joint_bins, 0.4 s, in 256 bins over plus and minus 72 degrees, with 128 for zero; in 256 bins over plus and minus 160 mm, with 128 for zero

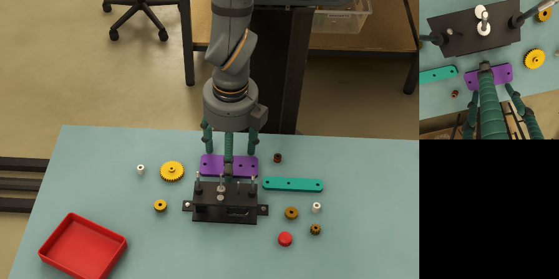R joints 15 -8 41 131 -3 10 -39, 488 -75 17, -1 0 -100, 51 -86 -1, 86. Torso joints 817. Base. Camera 1155 -46 857, -65 -7 -76, -8 100 -2

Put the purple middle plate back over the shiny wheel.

128 128 129 128 129 126 128 136 128 128 128 128
